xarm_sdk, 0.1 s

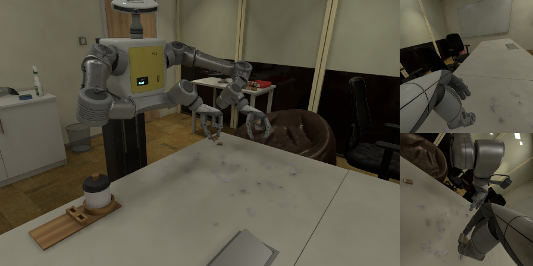R 567 -29 943, 27 -2 -96, 49 86 12, 12, tips 15 28 134, 17 64 135, 7 48 70, -11 45 62. L 693 129 922, 31 -31 -90, -81 -59 -8, 38, tips 14 -23 134, 26 -78 135, 7 -78 135, -11 -44 71. Base. Camera 1160 -887 1365, -57 73 -37, 78 62 2
right.set_servo_cartesian([566.8, -29.3, 942.5, 172.9, 14.3, 148.4])
right.set_gripper_position(96)
right.move_thumb(14.9, 28.3, 134.2)
right.move_index(17.1, 64.5, 135.5)
right.move_middle(7.3, 48.0, 70.3)
right.move_ring(-10.9, 45.3, 62.1)
left.set_servo_cartesian([692.8, 129.4, 922.5, -174.9, -25.6, -56.1])
left.set_gripper_position(315)
left.move_thumb(14.1, -23.4, 134.3)
left.move_index(25.6, -77.9, 135.1)
left.move_middle(7.0, -78.2, 135.2)
left.move_ring(-11.0, -43.8, 71.1)
base.move(0.0, 0.0, 0.0)

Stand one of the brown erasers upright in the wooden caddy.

right.set_servo_cartesian([609.3, -65.1, 942.8, 172.6, 11.3, 144.4])
right.set_gripper_position(0)
right.move_thumb(15.4, 39.8, 131.2)
right.move_index(18.5, 54.0, 132.5)
right.move_middle(7.0, 48.9, 68.5)
right.move_ring(-10.9, 46.0, 61.0)
left.set_servo_cartesian([692.8, 129.6, 922.3, -174.9, -25.6, -56.1])
left.set_gripper_position(318)
left.move_thumb(13.8, -23.5, 134.3)
left.move_index(25.6, -77.4, 135.1)
left.move_middle(7.1, -79.0, 135.1)
left.move_ring(-11.0, -43.8, 71.2)
